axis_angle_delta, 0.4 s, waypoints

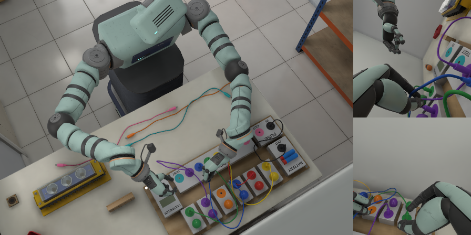R 712 -216 1023, 11 62 -78, 98 -17 0, 10, tips 13 23 105, 13 55 105, 6 36 63. L 744 -98 950, 39 -39 -83, -8 89 -45, 0, tips 13 -31 105, 14 -43 105, 5 -37 62. Base. Camera 945 -320 2180, -34 19 -92, 50 86 -1

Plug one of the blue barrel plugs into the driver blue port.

right position: 0.0 0.0 0.0; gripper: 1.1; thumb: 0.0 0.0 0.0; index: 0.0 0.0 0.0; middle: 0.0 0.0 0.0
left position: -0.1 0.4 1.7; rotation: -0.07 0.18 0.98 1.4; gripper: 0.1; thumb: 0.1 -0.8 -0.2; index: 0.1 0.6 -0.2; middle: 0.0 0.0 -0.1
